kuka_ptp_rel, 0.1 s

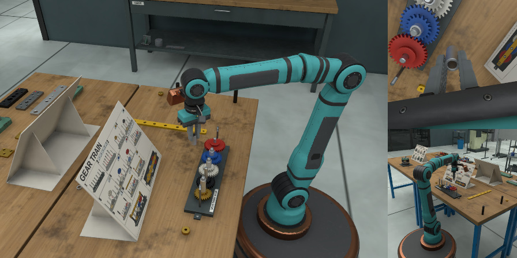R joints -35 -15 108 -1 87 71, 425 256 1019, 1 -1 -100, 58 82 0, 18. Base. Camera 13 1190 1818, 32 -73 -60, -91 -40 0

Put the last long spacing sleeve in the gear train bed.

PTP_REL {A1 -3.23, A2 0.02, A3 0.12, A4 -0.14, A5 0.02, A6 3.04}
GRIP(7.8)
